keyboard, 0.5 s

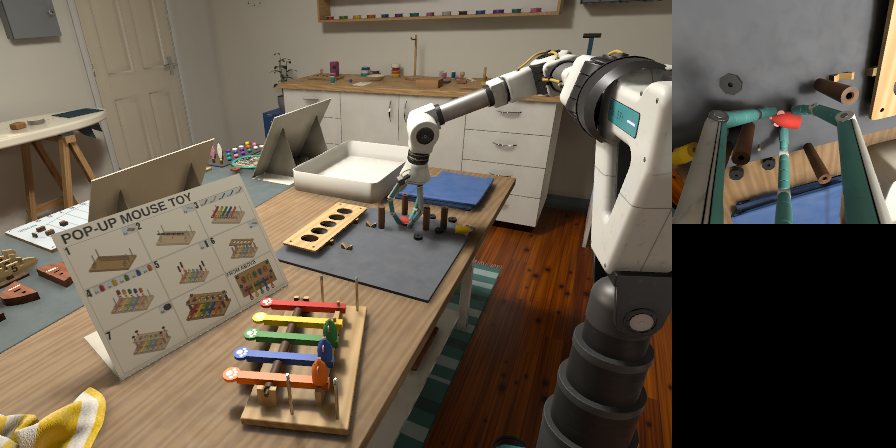R 191 586 1206, -11 99 12, -35 -15 92, 27, tips 0 -19 199, 17 9 199, -19 10 199. Base. Camera 612, -2 44 90, 100 4 0

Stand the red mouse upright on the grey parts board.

> a4 r22 s11 k3 e1 l1 x16
